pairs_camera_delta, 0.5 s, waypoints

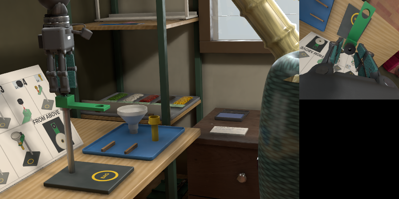R -225 -42 1182, 6 97 23, -19 24 -95, 42. Camera 487, -5 -97 -24

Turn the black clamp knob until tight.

position x=+0 y=+2 z=-1 rotation rx=-2.9 ry=-53.6 rz=-12.9
